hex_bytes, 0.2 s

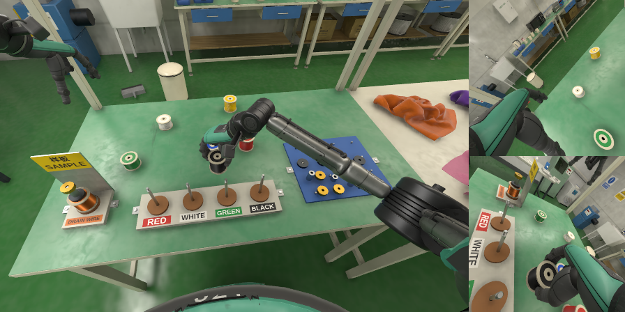R -47 475 374, 0 100 0, -89 0 46, 43, tips 15 17 124, 24 74 125, 7 75 125, -10 40 60, -21 40 54. L -400 302 479, 1 100 0, -16 1 -99, 96, tips 15 12 123, 24 -105 124, 6 -106 125, -10 -40 66, -21 -39 60. Base. Head -8 49. Camera 569, 0 78 63, 100 -1 0

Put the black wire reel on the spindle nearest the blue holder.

81766E6847FD7FA72FB5480080080080080080080080080080180A7EF7FC8107E9800800800800800800000800800800800800800800800800800800800800800800800800800800800
